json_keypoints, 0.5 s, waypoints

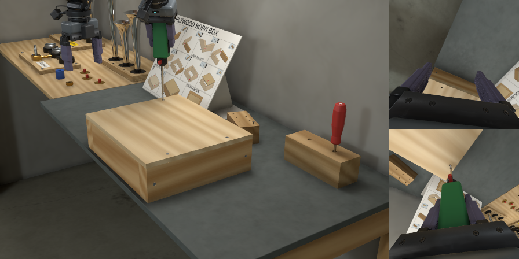R 470 46 275, 25 22 -94, -65 76 0, 46. L 292 194 212, 0 0 -100, 98 18 0, 94. Base. Camera -329 -1126 612, 57 72 -40, 79 -62 0
{"right": {"points": [439.8, 20.1, 388.3, 491.4, 21.3, 275.1, 448.5, 71.4, 275.3]}, "left": {"points": [291.8, 194.3, 331.8, 348.0, 204.3, 211.8, 235.9, 183.3, 211.8]}, "base": [0.0, 0.0, 0.000]}

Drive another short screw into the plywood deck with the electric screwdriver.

{"right": {"points": [436.5, 16.5, 382.2, 485.5, 21.5, 269.2, 448.9, 64.5, 269.3]}, "left": {"points": [291.3, 194.3, 331.7, 347.5, 204.2, 211.7, 235.4, 183.2, 211.7]}, "base": [-0.1, 0.1, 0.000]}
